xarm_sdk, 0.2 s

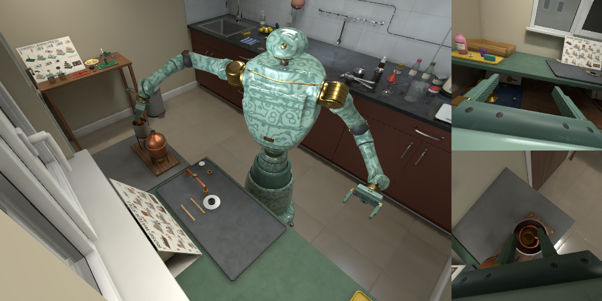R 362 -718 248, 25 -39 -89, -84 -54 0, 42. L 289 497 86, 95 -31 -7, -31 -95 -5, 110. Base. Camera 1117 285 1058, -63 -36 -69, -48 88 -2
right.set_servo_cartesian([362.1, -717.7, 247.7, 179.8, -27.2, -57.0])
right.set_gripper_position(321)
left.set_servo_cartesian([289.5, 497.3, 85.8, -145.7, -85.0, -52.5])
left.set_gripper_position(850)
base.move(0.0, 0.0, 0.0)

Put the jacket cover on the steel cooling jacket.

right.set_servo_cartesian([373.1, -689.7, 277.3, 179.8, -27.2, -53.5])
left.set_servo_cartesian([289.5, 497.6, 85.6, -145.9, -85.0, -52.3])
base.move(0.1, 0.0, 0.0)
